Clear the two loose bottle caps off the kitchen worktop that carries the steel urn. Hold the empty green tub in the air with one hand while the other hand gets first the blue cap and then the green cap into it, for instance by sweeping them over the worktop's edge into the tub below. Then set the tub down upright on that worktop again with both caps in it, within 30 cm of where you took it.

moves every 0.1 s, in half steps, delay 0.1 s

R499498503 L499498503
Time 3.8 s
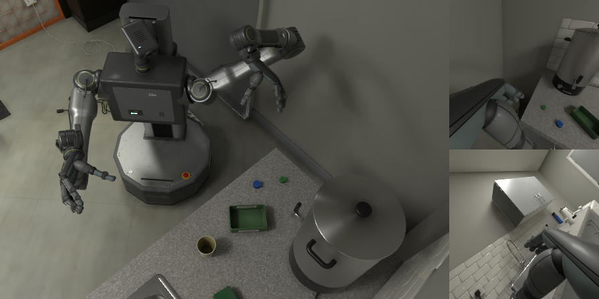C558 R411774380584508446450470419114t518487647i525624648m505625649r485625645l467623622e357861438 L544778470484576437401490514114t518513647i525376648m505376649r485375645l467377622e577780557

R497496504 L497496504
R497492504e503496501 L497490504e501494497
R496484502e501488502 L497484504e501486497
R496476502e503480501 L498476501e504478494
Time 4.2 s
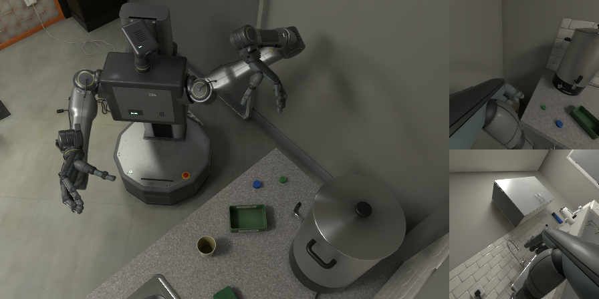C558 R411773380584508446450470419114t518487647i525624648m505625649r485625645l467623622e357860438 L544777471484576438401490514114t518513647i525376648m505376649r485375645l467377622e577779557

R498468501e503472501 L498468501e504470494
R499460503e503464501 L498460501e502462495
R497452504e503456501 L497452504e501454497
R497444504e502448499 L497444504e497446504
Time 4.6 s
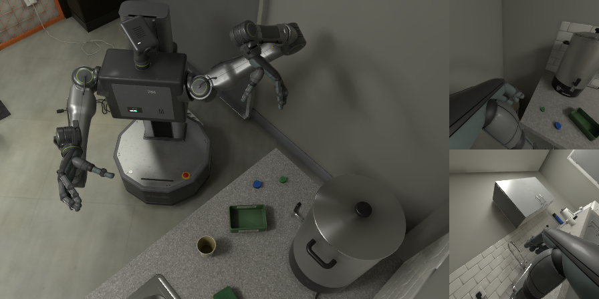C558 R411767380584508446450470419114t518487647i525624648m505625649r485625645l467623622e357854438 L544771470484576438401490514114t518513647i525376648m505376649r485375645l467377622e577773557

R497438504e499442498 L497436504e492438511
R497434504e501438497 L497434504e489434514
R497440504e502444499 L497438504e494440505
R499442503e502446499 L496442502e498444501
